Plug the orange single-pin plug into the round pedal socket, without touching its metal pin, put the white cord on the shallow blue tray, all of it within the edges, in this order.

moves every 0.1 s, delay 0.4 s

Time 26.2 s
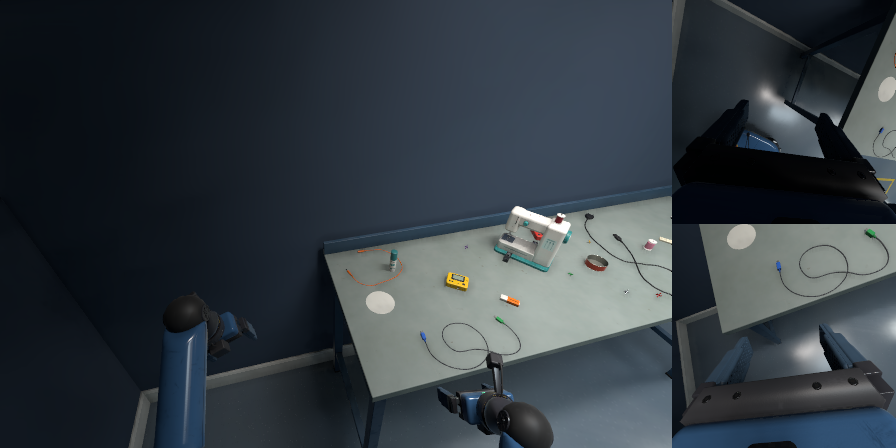C537 R573690342494578563600500509094e554661230 L438681364511593534589475539094e443656271

hold
B501499499
B504495497
B509491494
B513486491
B517482488
B520478485
B524474482
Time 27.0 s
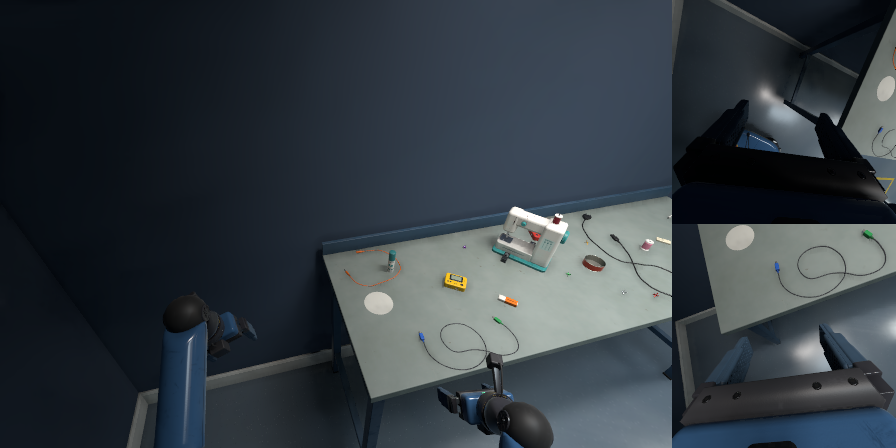C537 R574690342495578563600500509094e554661231 L439680364512593534589475539094e444656271

B527470480
B529467479
B531465477
B534462475
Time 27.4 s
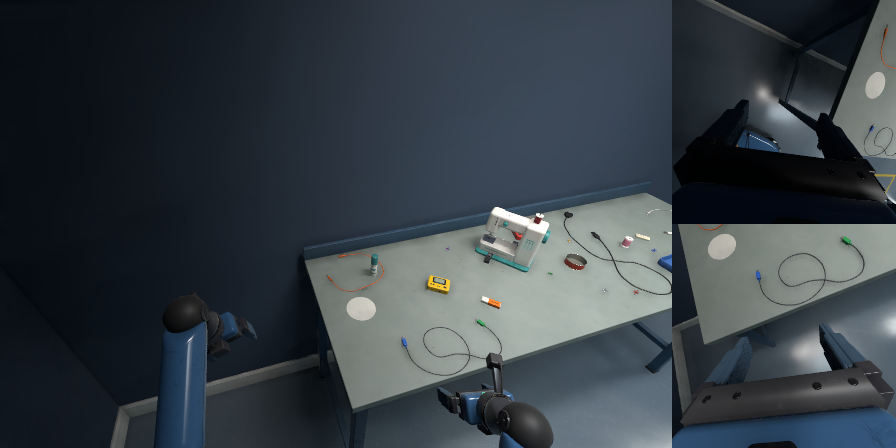C537 R573690342494578563600500509094e554661230 L438681364512593534589475539094e444656271

B536460473
B536459473
B537459472
B538458472
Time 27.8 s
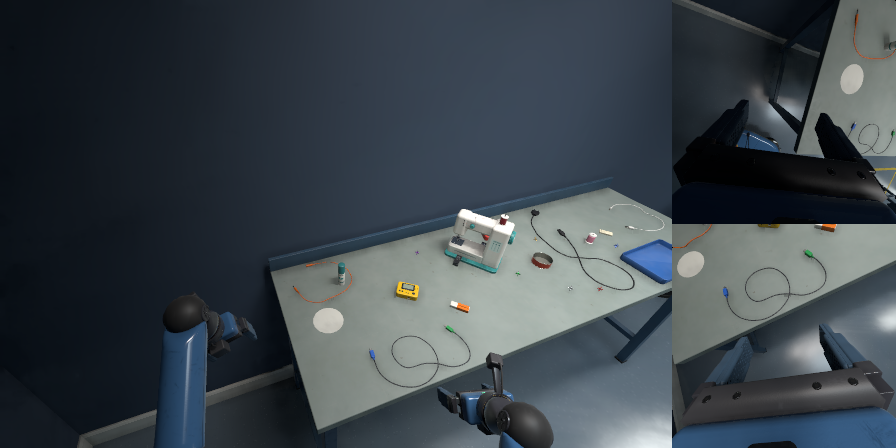C537 R573690342494578563600500509094e552661229 L438680364512593534589475539094e441656269

B537458472
B536459473
B535460473
B534462475
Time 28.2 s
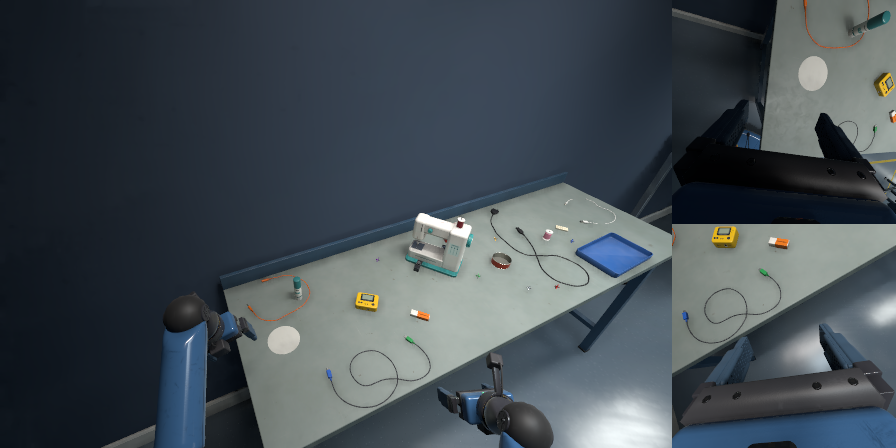C537 R573690342494578563600500509094e551661228 L438681364511593534589475539094e440656268

B532464476
B530467478
R499499499 B527470480
B524474483
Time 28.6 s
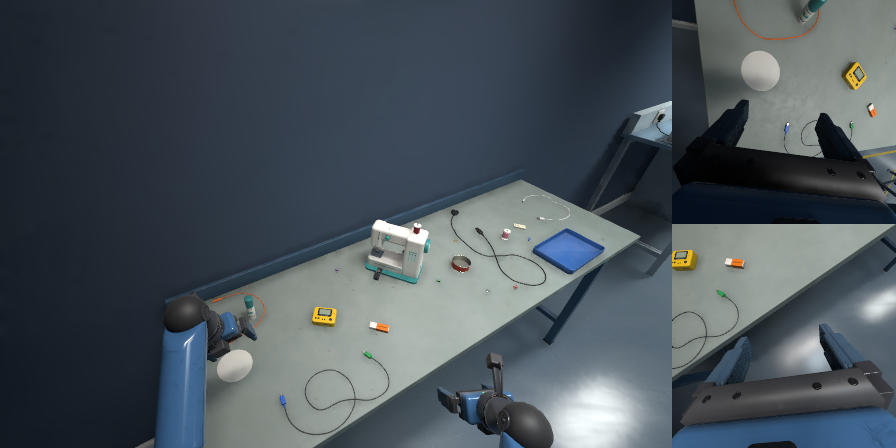C537 R573690341494578563600500509094e553661230 L438681364511593534589475539094e443656271

B520478485
B517482487
B513486490
B509491494
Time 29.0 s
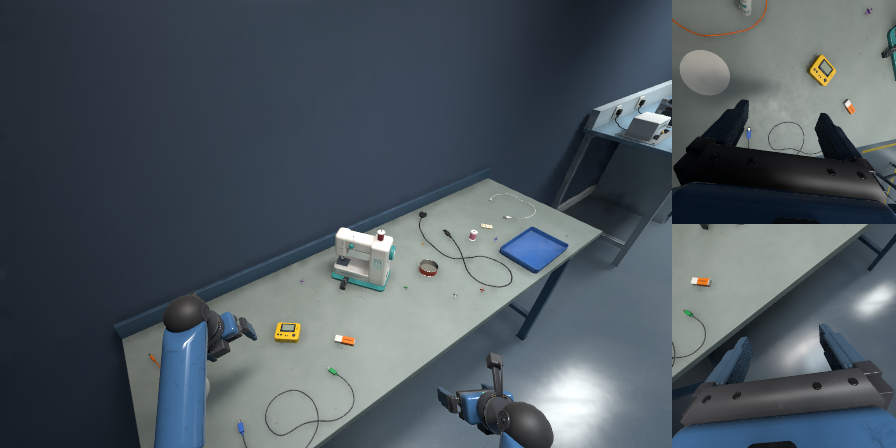C537 R573690341494578563600500509094e551661229 L438681364511593534589475539094e441656269

B504495497
hold
hold
hold
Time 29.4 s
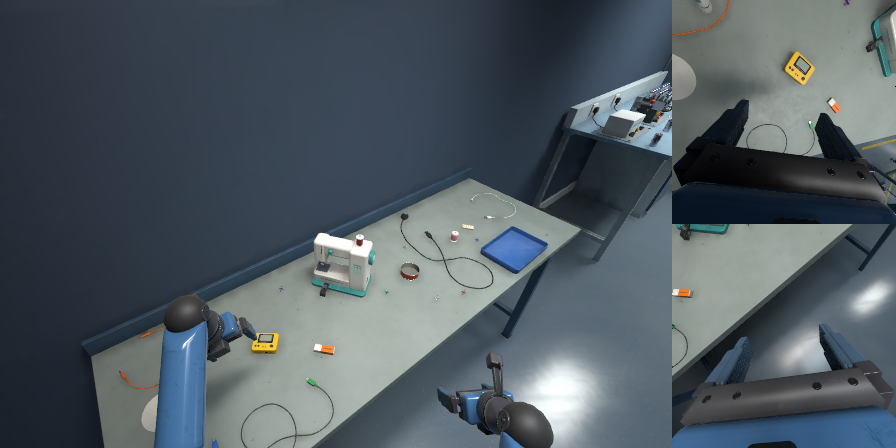C537 R573690341494578563600500509094e552661229 L438681364511593534589475539094e442656270

hold
hold
hold
hold
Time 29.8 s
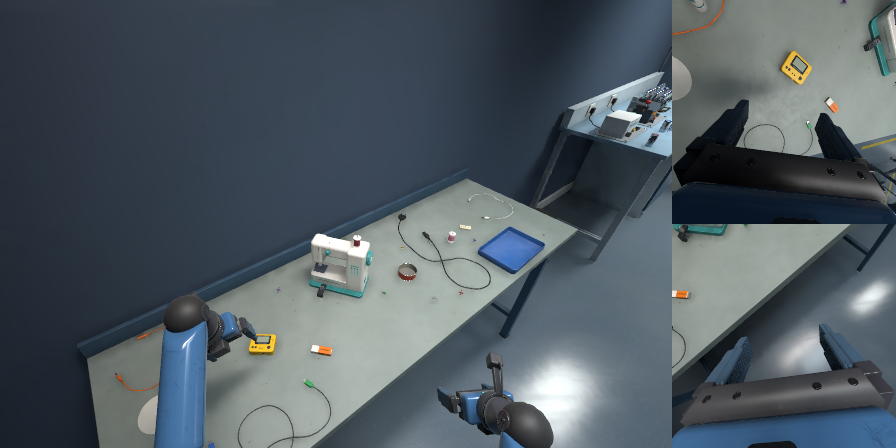C537 R573690342494578563600500509094e553661230 L438681364511593534589475539094e443656271

hold
hold
L486503500502498503491
L471507500504495506475
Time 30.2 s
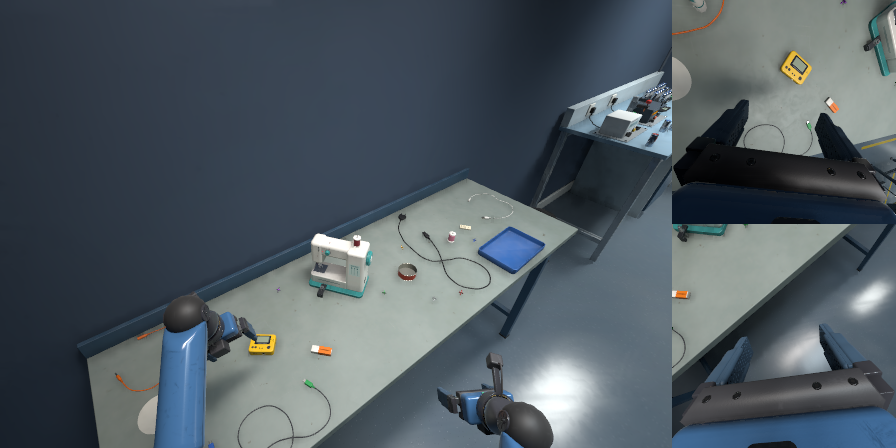C537 R573690341494578563600500509094e553661230 L438681364511593534589475539094e443656271

L459510500506493508500
L451511500507491510460
L448512499507491511460
L447512500508491511460
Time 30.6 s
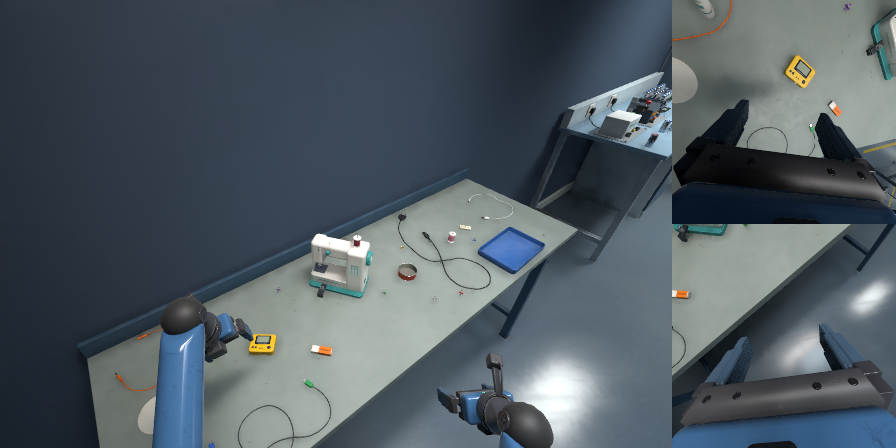C537 R573690342494578563600500509094e553661230 L434682364508593536588477541094e443656270

L447512500508491511472
L447511500508490512479
L447512499508490512500
L447512498508491511500
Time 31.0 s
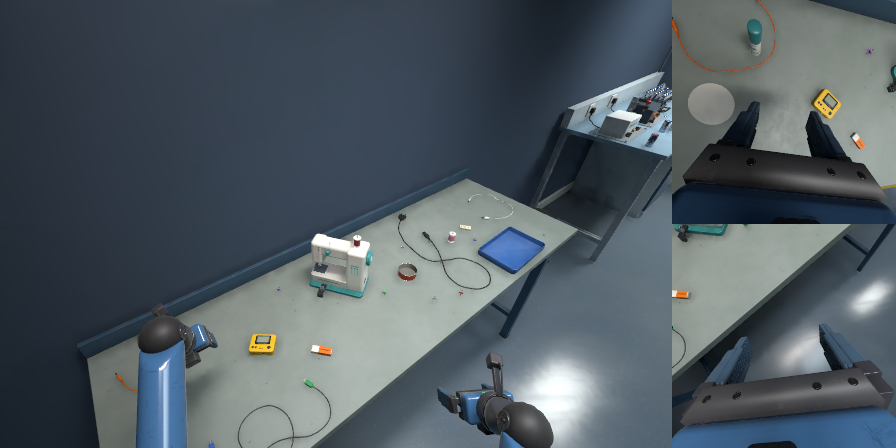C537 R573690342494578563600500509094e554661230 L413687364489589545585485550058e441658265

L447511498508491511500
L447511499508490511500
L448512499507491511500
L450514500507491511500
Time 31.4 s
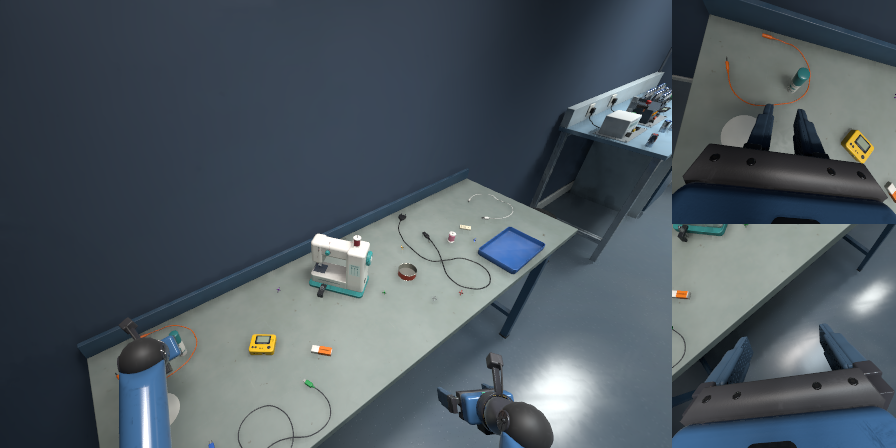C537 R573690342494578563600500509094e553661230 L389692364468579552579493560030e439658261

L456518501508490511500
L464522503508491511500
L477526504505494508500
L489525505503497505500
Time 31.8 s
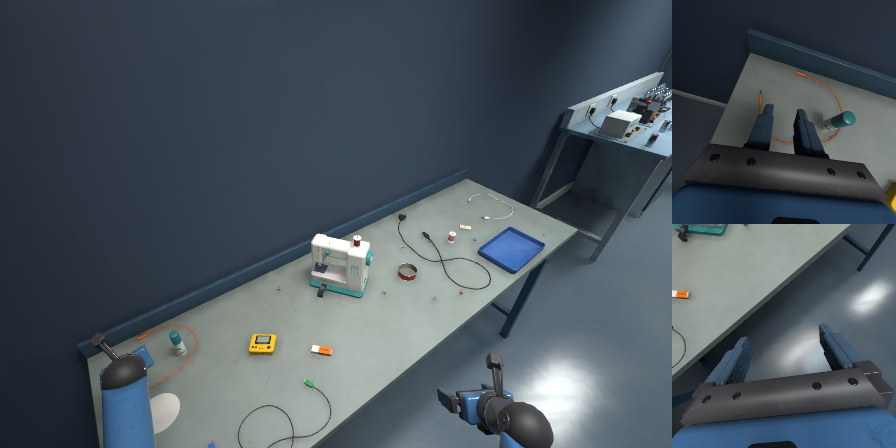C537 R573690342494578563600500509094e554661230 L366698363449567554571498570030e436658262

L497515504
hold
hold
hold
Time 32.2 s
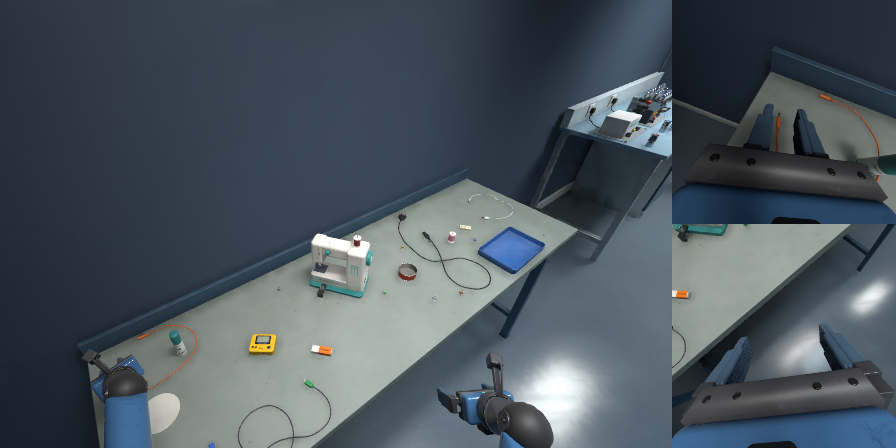C537 R573690342494578563600500509094e554661230 L352708364435554553563500577030e432656267

L495512502500498500494
L491524504500497500492
L492524504500497500500
L494519503
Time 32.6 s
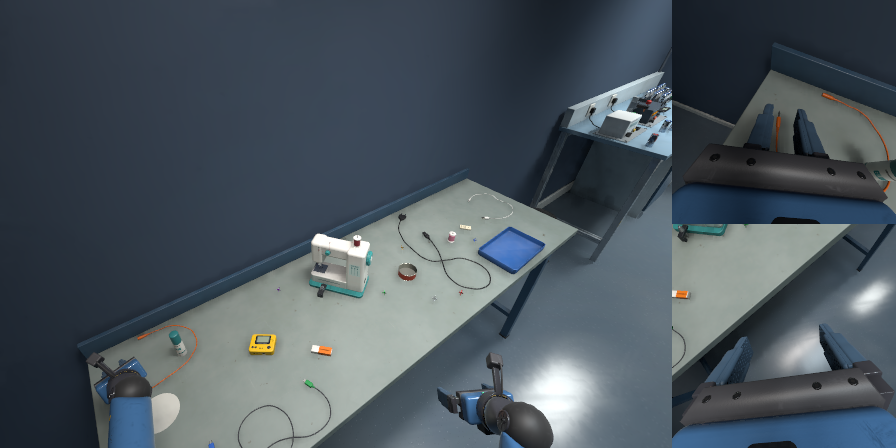C537 R573690342494578563600500509094e553661230 L352710365434553553563500578030e431655269

L498514501
L500510500
hold
L500504499
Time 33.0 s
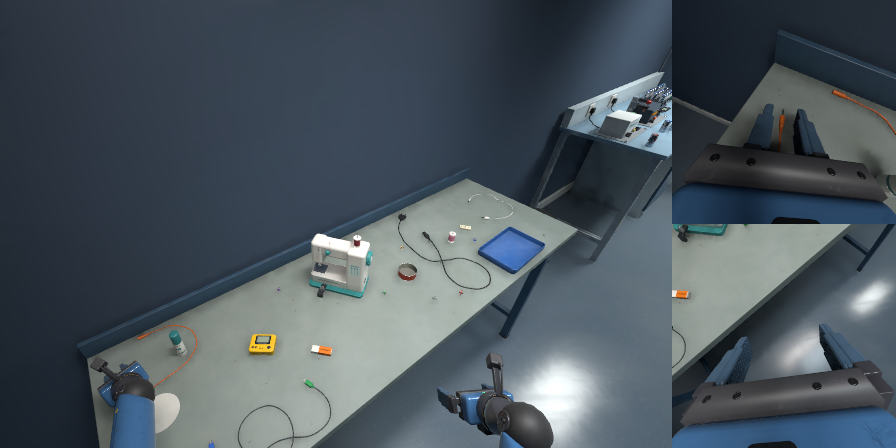C537 R573690341494578563600500509094e554661230 L349719366432553551560500580030e427652275

hold
hold
hold
hold
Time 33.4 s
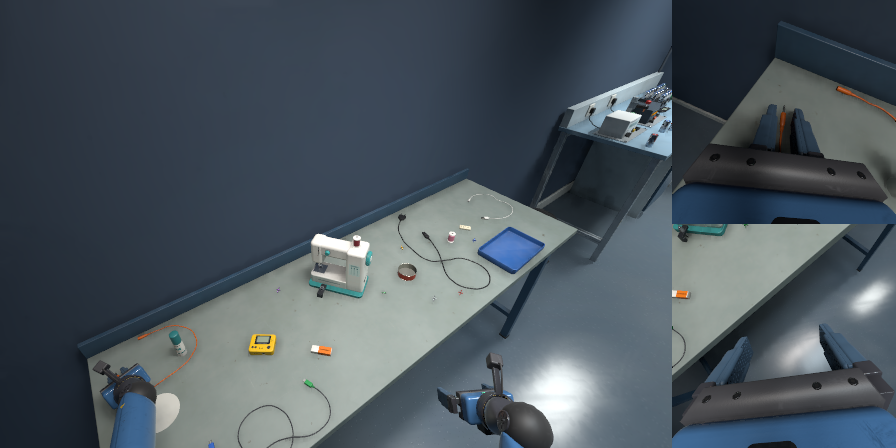C537 R573690342494578563600500509094e553661231 L348722367432552551560500580022e424649280

L500502499499500499478
L500501499
hold
L500500499
L499496500
L500490500
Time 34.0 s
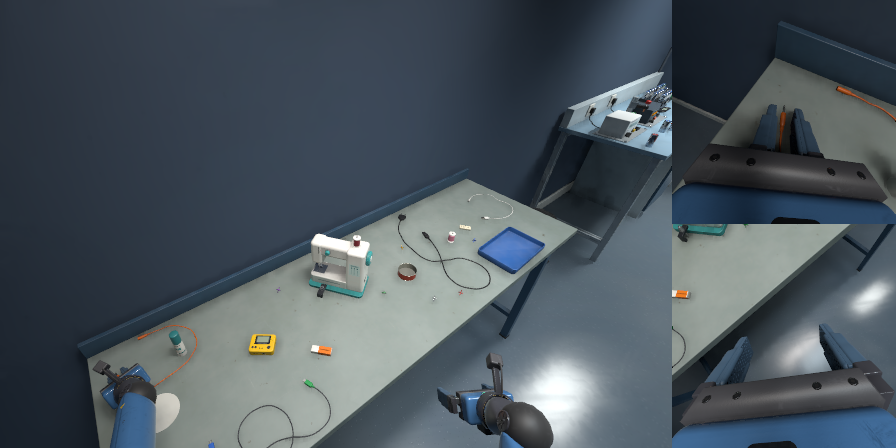C537 R573690342494578563600500509094e553661230 L348722367432552551560500580022e424649279

L503484499
L507478498
L512475496
L515474495
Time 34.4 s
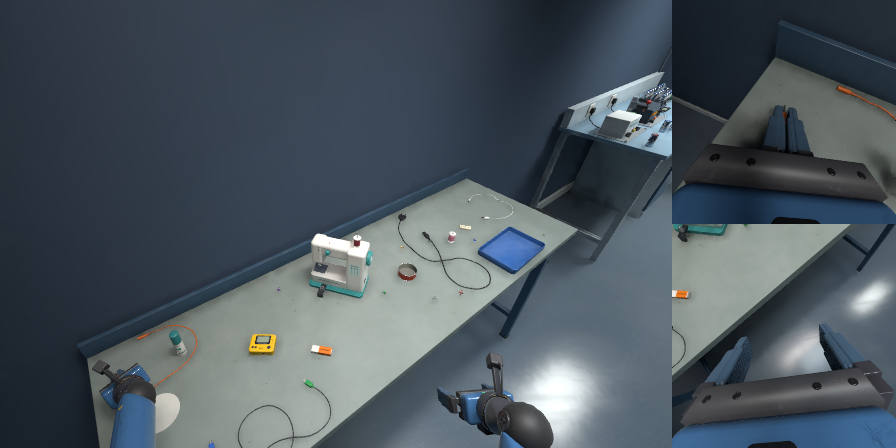C537 R573690342494578563600500509094e553661230 L348721367432553551560500580006e425650278

L513478496
L509483497
L505491499
hold
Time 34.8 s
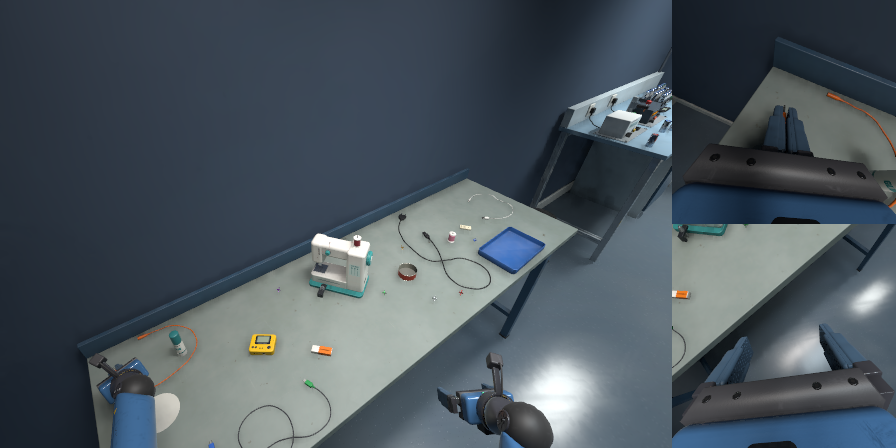C537 R573690342494578563600500509094e554661230 L352713366432553551560500580006e430654271

hold
hold
L502497500501500500500
L505494501501501500500
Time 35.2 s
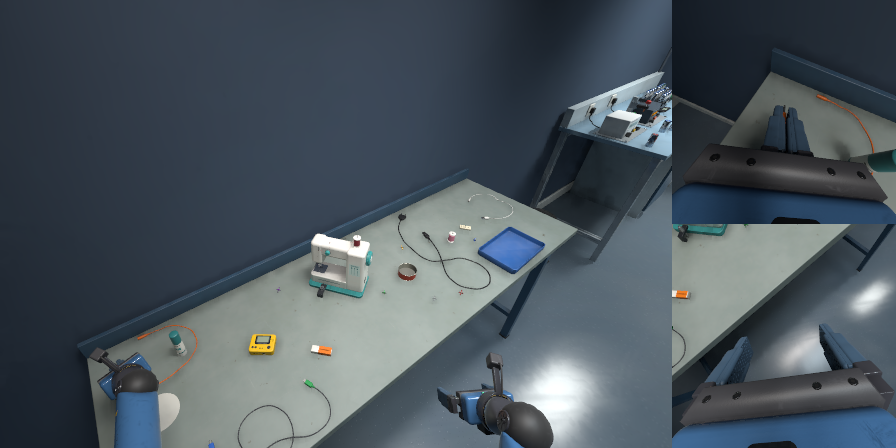C537 R573690342494578563600500509094e553661230 L356705364432553551560500580006e434656266

L509490502
L514486502500501501500
L519480504501502501500
L522475506501502501500
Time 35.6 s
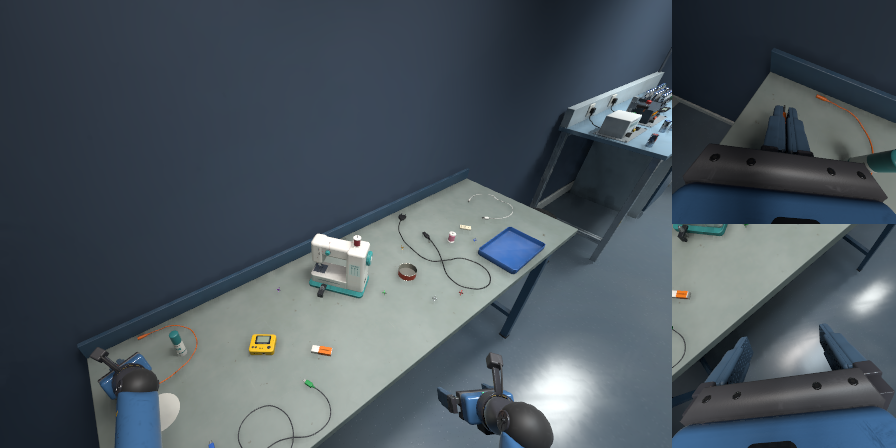C537 R573690342494578563600500509094e554661230 L356705364432553551560500580006e434656266

L526471508501502501500
L529467511501502500500
L530465515500502500500
L530465518500502501500
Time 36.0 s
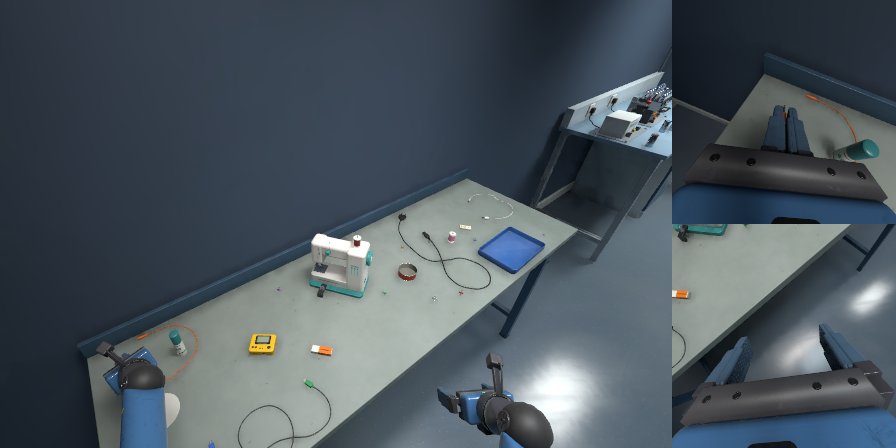C537 R573690342494578563600500509094e554661230 L361700365433552552561500579006e437658263

L528465522501502501500
L525465526501502500500
L523465531501502500500
L522466534501502501500
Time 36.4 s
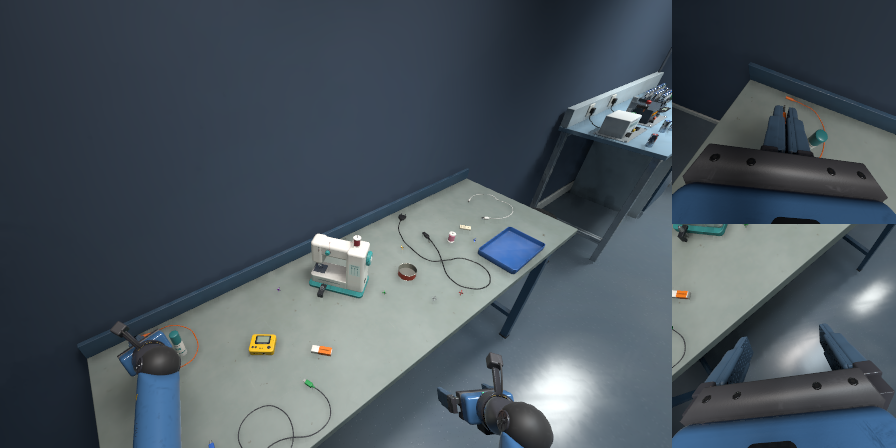C537 R573690342494578563600500509094e553661230 L375684371434551555564499577006e440658263

L519468536500502501500
L517468537500502500500
L515465536501503500500
L513463534501503501500
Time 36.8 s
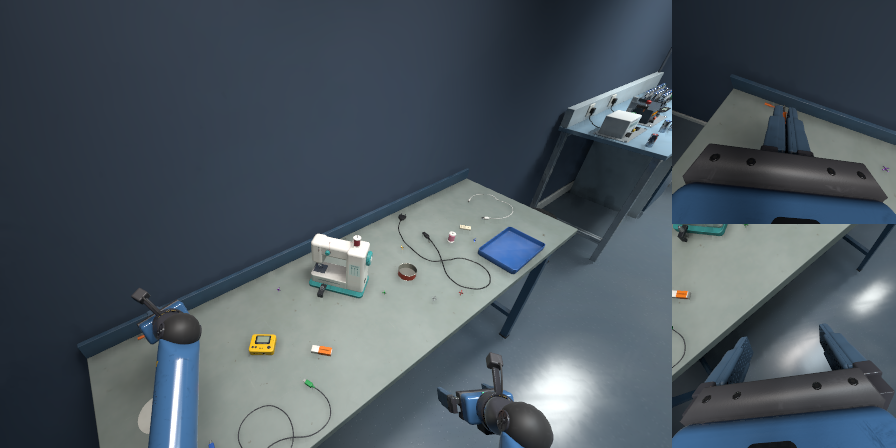C537 R573690342494578563600500509094e553661230 L386669382435550558566499575006e441656271

L511461530501502501500
L509458525501502500500
L507455521501503500500
L505452517
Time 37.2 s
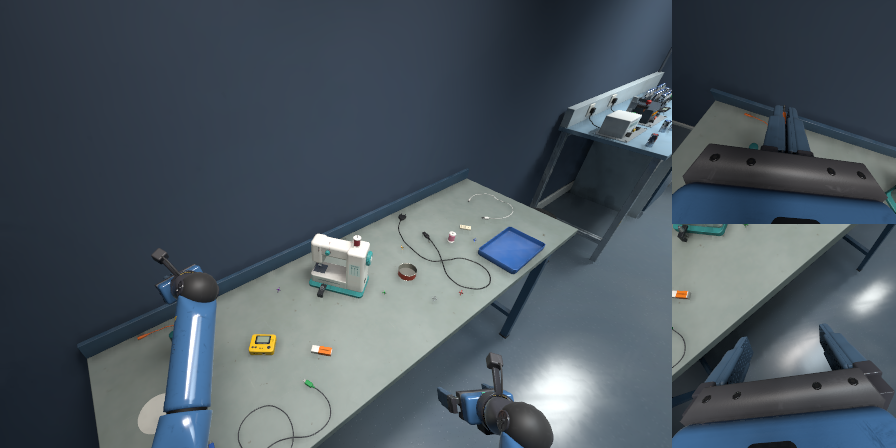C537 R573690342494578563600500509094e553661230 L394654398437548560569499573006e442648286

L503451512501502501500
L501449509501502501500
L501448505501502501500
L504448502
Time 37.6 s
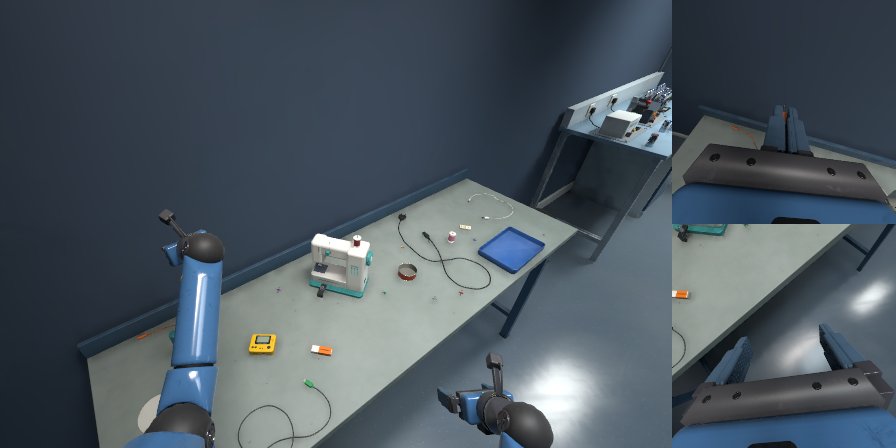C537 R573690342494578563600500509094e553661230 L398638409438547563571499571006e442639299

L509452498501502501500
L514457494
L520463490500502501500
L526468487501503501500
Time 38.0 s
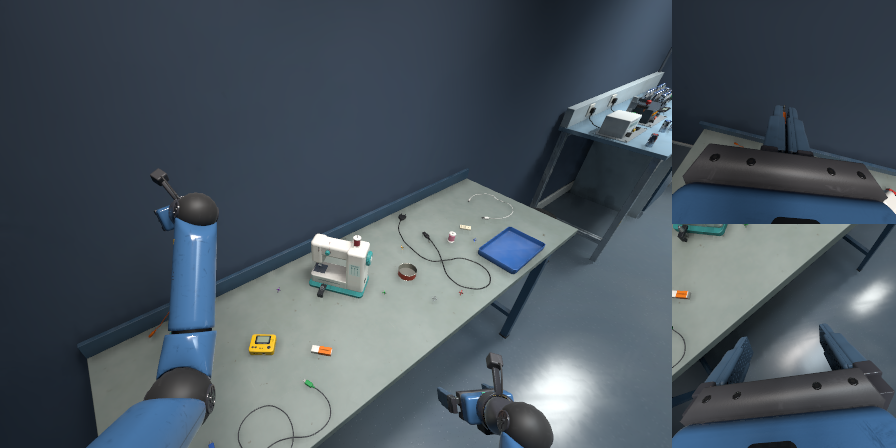C537 R573690342494578563600500509094e554661230 L399613414440546566573499568006e441630309

L532474482
L537480479501502500500
L541486477500502501500
L543491475500502501500
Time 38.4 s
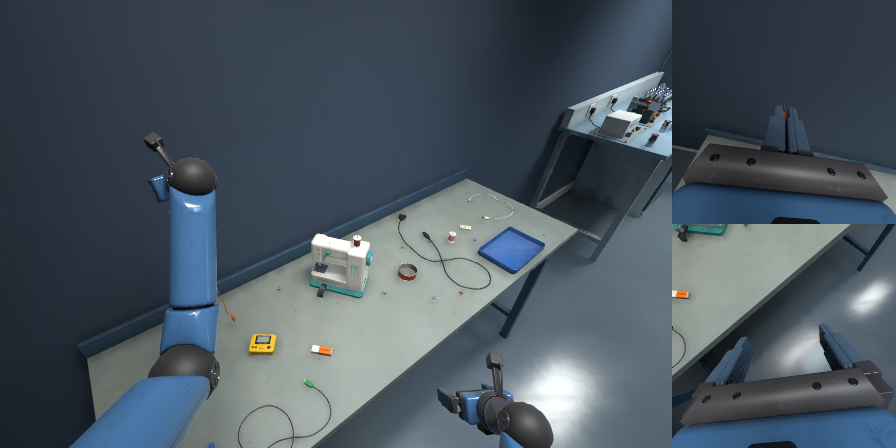C537 R573690342494578563600500509094e554661230 L405594412441544568575499566006e444623314

L543493475
L541494476501502500500
L536496479
L530497482500501501500
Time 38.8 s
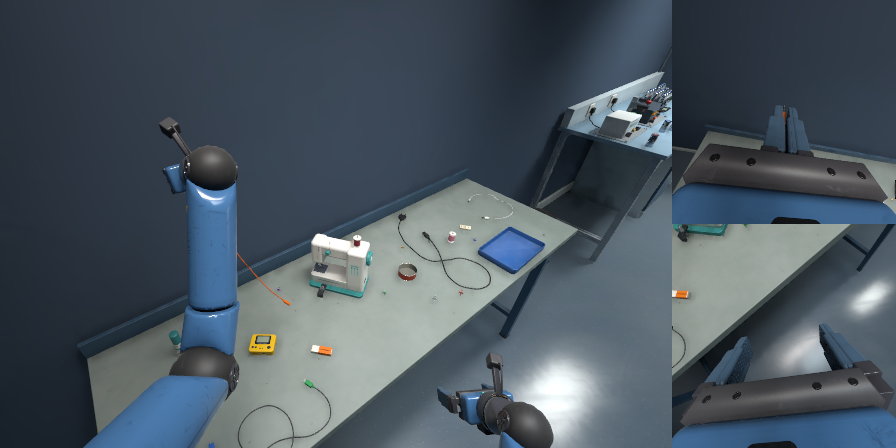C537 R573690342494578563600500509094e554661230 L421585403444543571578499563006e452624314

L524497486500502501500
L519498489
L513499492501501500500
L508499496
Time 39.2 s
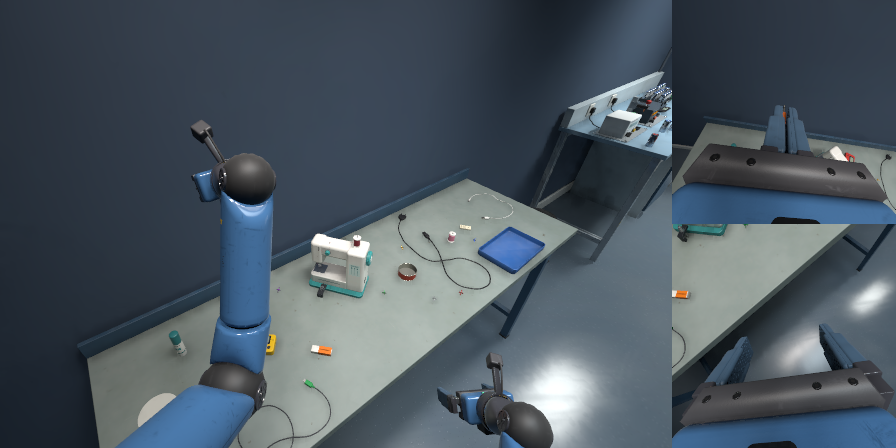C537 R573690342494578563600500509094e553661230 L437582394445542573580499560006e463627310

L504500498500501501500
hold
hold
L499499500
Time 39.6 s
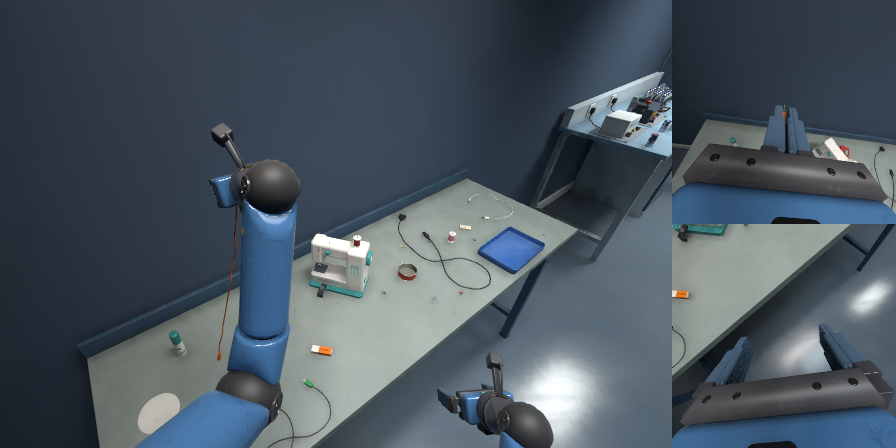C537 R573690342494578563600500509094e553661230 L448581388447541574581499559006e468628308

hold
hold
hold
hold
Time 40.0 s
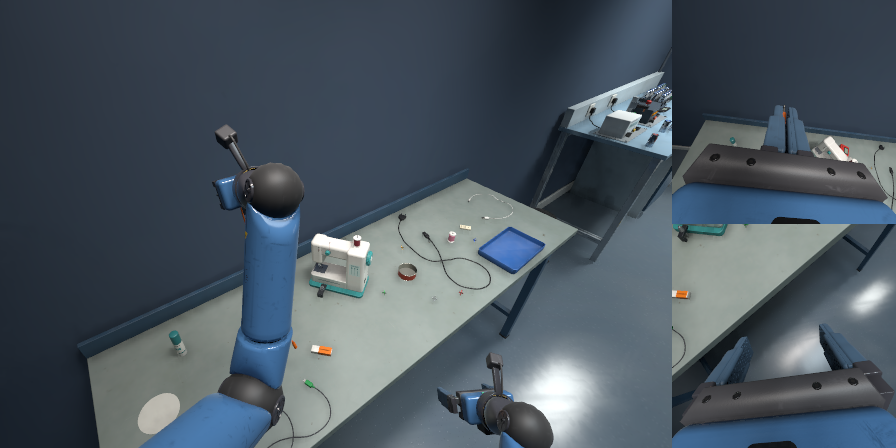C537 R573690342494578563600500509094e554661230 L449581387447540575582500558006e469628307

hold
hold
hold
hold
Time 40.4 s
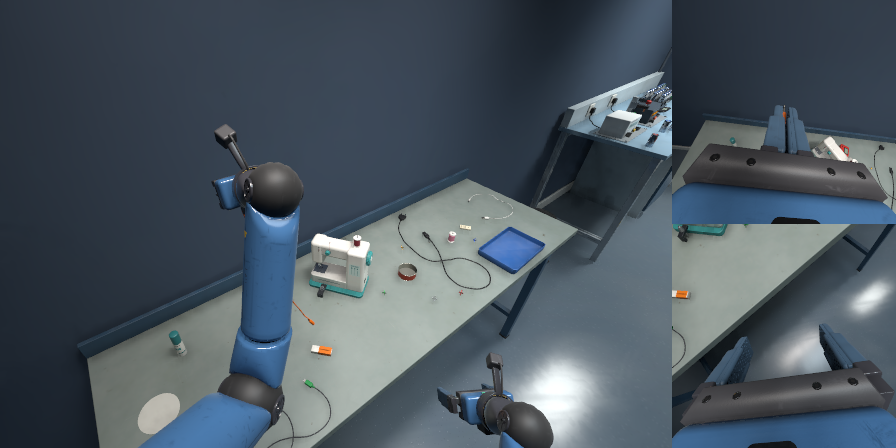C537 R573690342494578563600500509094e553661230 L449581387447540575582500558006e469628307

hold
hold
hold
hold
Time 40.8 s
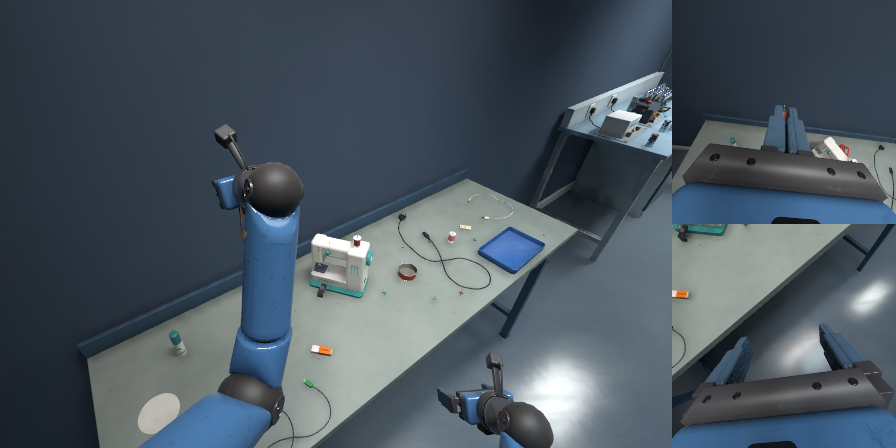C537 R573690342494578563600500509094e553661230 L449581387447540575582500558006e469628307

hold
hold
hold
hold
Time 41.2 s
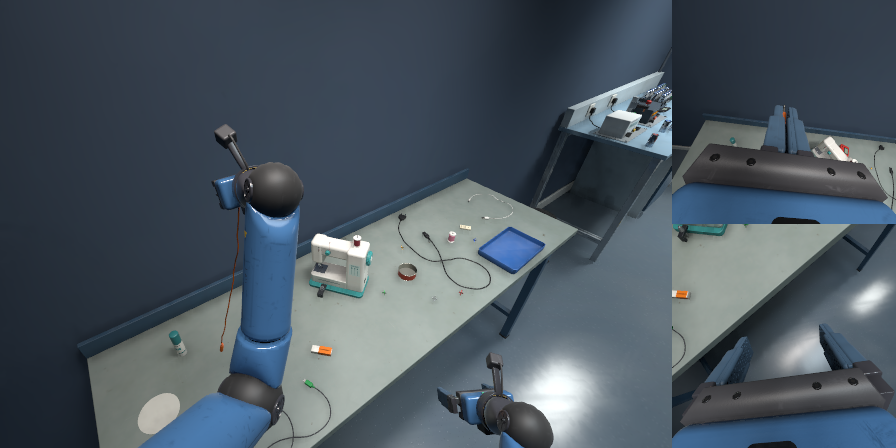C537 R573690342494578563600500509094e553661230 L449581387447540575582500558006e469628307

hold
hold
hold
hold
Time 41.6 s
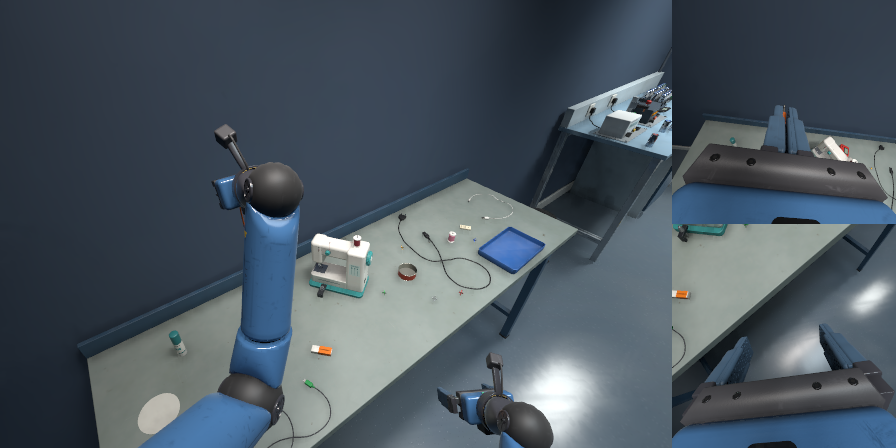C537 R573690342494578563600500509094e553661230 L449581387447540575582500558006e469628307

hold
hold
hold
hold
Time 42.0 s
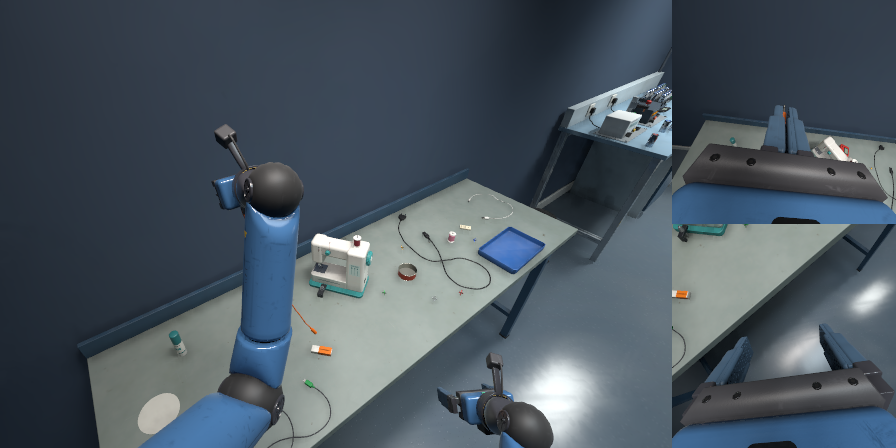C537 R573690342494578563600500509094e553661230 L449581387447540575582500558006e469628307

hold
hold
hold
hold
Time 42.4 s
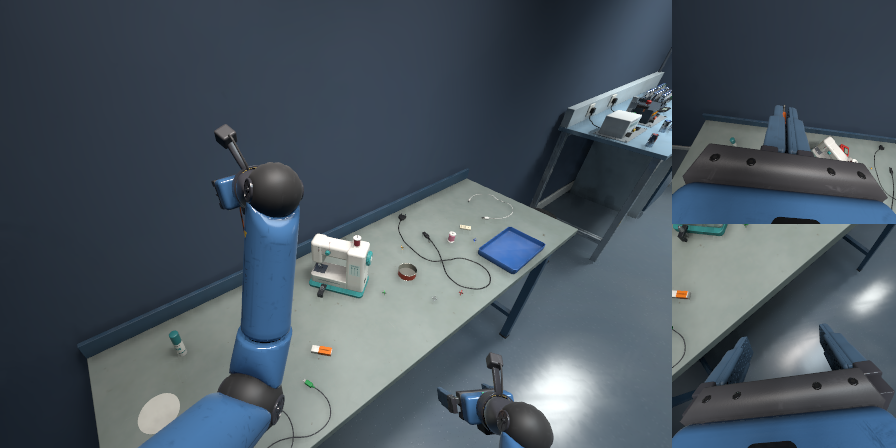C537 R573690342494578563600500509094e553661230 L449581387447540575582500558006e469628307

hold
hold
hold
hold
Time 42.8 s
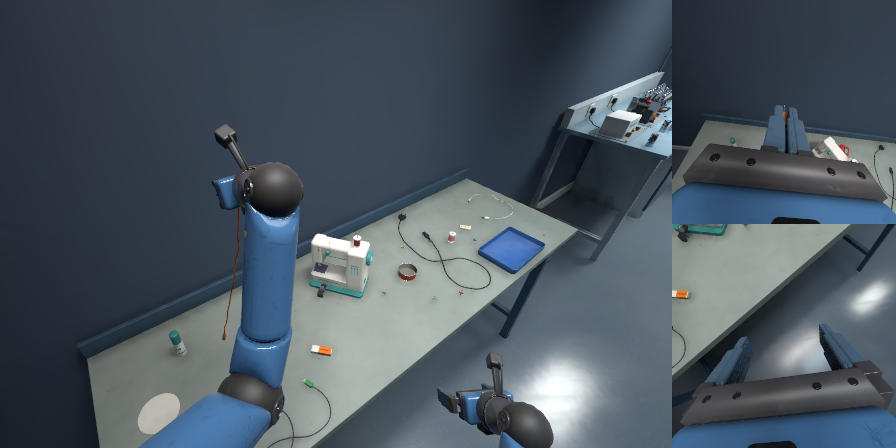C537 R573690342494578563600500509094e553661230 L449581387447540575582500558006e469628307

hold
hold
B500499500
B501497501
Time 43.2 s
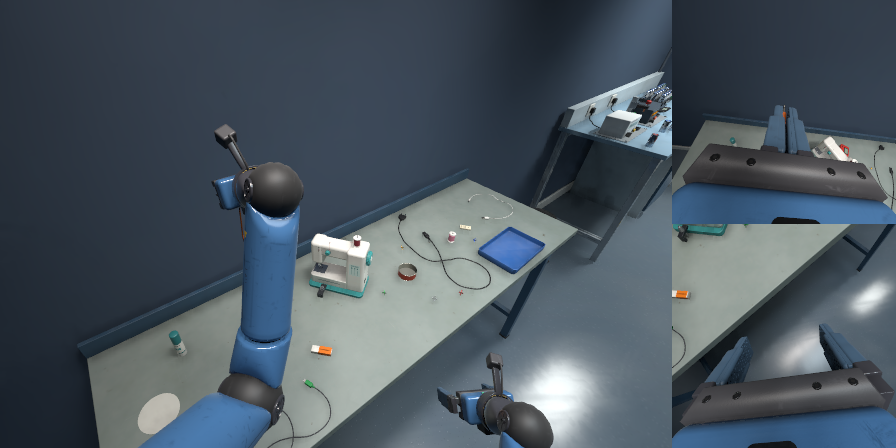C537 R573690342494578563600500509094e553661230 L449581387447540575582500558006e469628307

B502493503
B504489504
B505485505
B506482507
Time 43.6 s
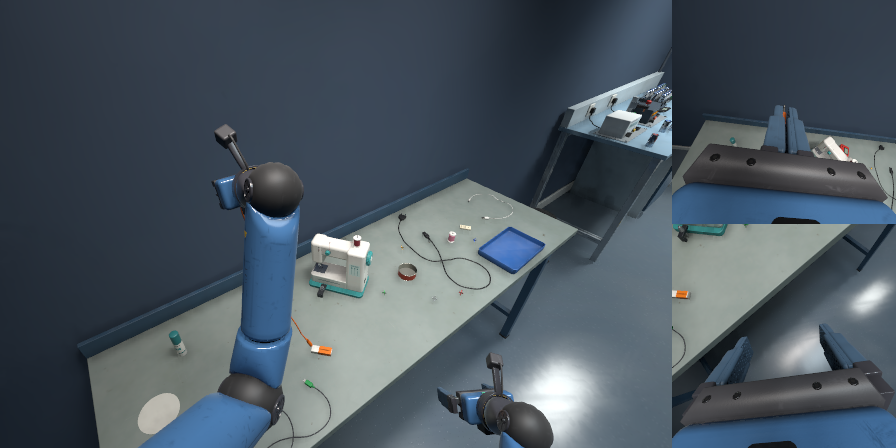C537 R573690342494578563600500509094e554661230 L449581387447540575582500558006e469628307

B507478509
B509474510
B510471511
B511467513
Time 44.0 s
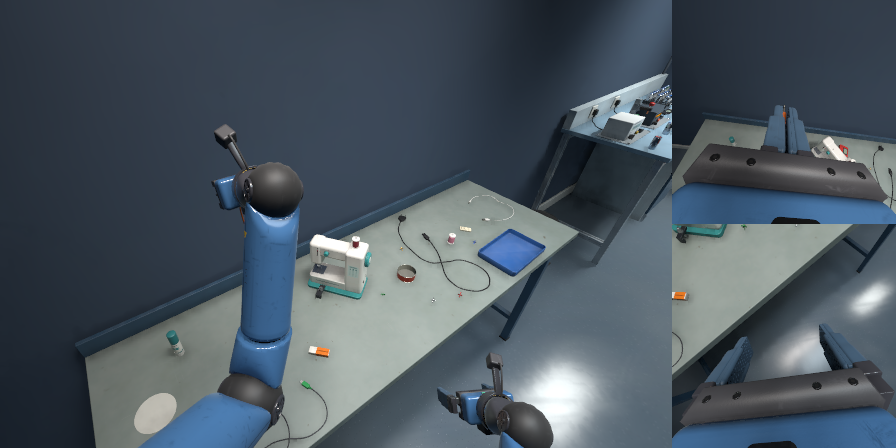C537 R574690342495578563600500509094e554661230 L449581387447540575582500558006e470628308

B512464514
B513461515
B514458516
B515454517
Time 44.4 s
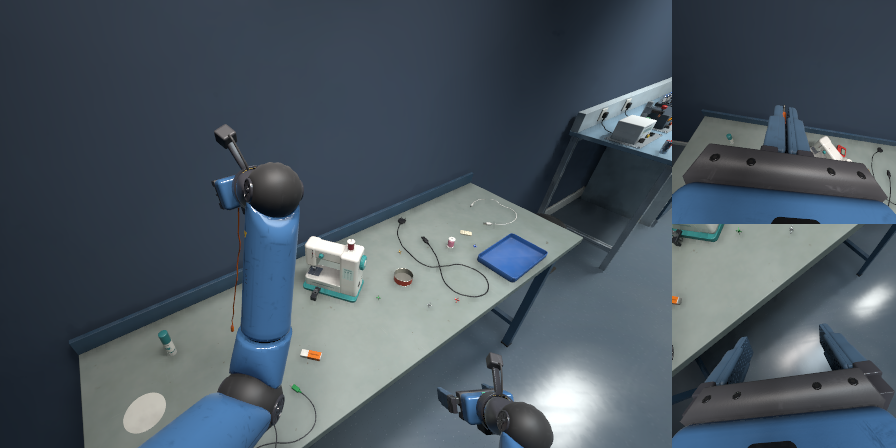C537 R574690342494578563600500509094e554661230 L449581387447540575582500558006e469628308

B516452518
B517449520
B519446521
B520444522
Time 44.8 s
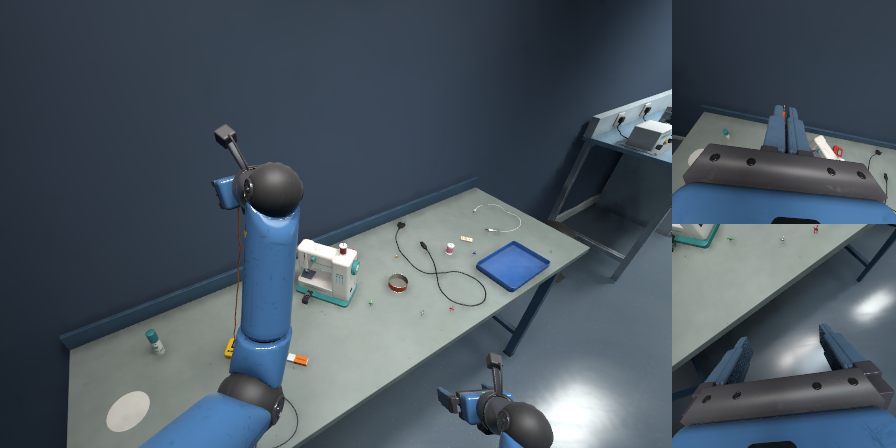C537 R573690342494578563600500509094e554661230 L449581387447540575582500558006e469628307

B520442522
B520440523
B521438524
B522436525
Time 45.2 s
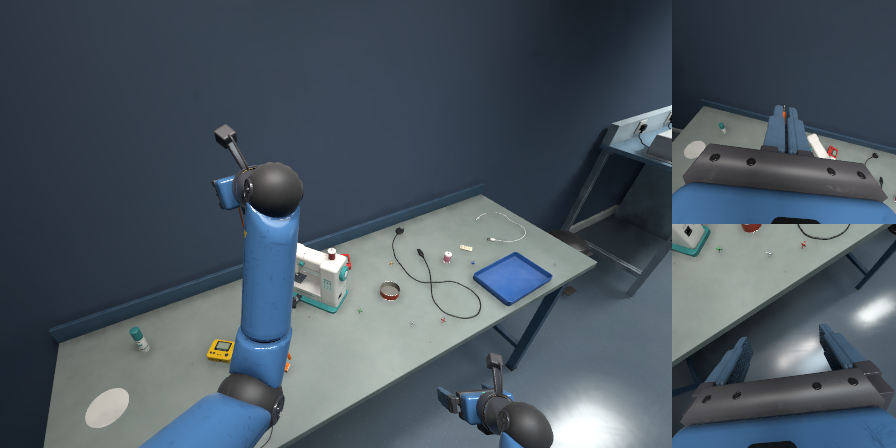C537 R573690342494578563600500509094e557661232 L449581387447540575582500558006e472628308

B523435525
B523434525
B523432526
B524431527
